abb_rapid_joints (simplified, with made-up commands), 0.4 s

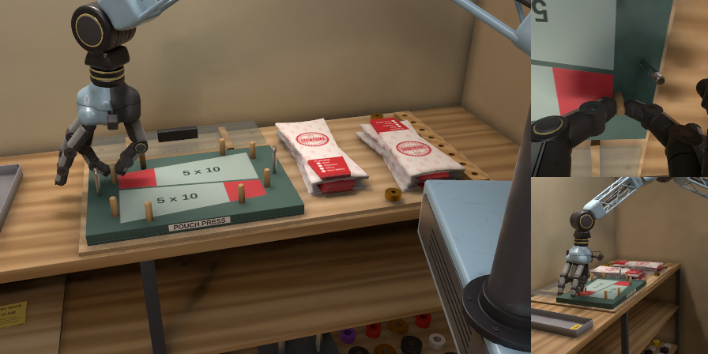R joints -46 61 23 67 -23 51 -37, 525 743 68, 2 10 -99, -29 95 9, 5, tips 0 -15 174, 30 95 176, 0 14 177, -30 95 176. Torso joints 569. Camera -432 396 582, 87 4 -49, 4 -100 -1
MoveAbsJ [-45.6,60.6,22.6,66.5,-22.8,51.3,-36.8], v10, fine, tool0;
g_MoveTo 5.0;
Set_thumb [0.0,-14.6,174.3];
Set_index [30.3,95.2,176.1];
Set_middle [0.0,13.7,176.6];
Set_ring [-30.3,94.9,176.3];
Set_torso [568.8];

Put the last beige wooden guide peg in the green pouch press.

MoveAbsJ [-45.6,60.4,22.6,66.5,-22.7,51.8,-36.9], v10, fine, tool0;
g_MoveTo 3.1;
Set_thumb [0.0,-15.7,174.3];
Set_index [30.3,95.7,175.8];
Set_middle [0.0,13.9,176.8];
Set_ring [-30.3,94.9,176.0];
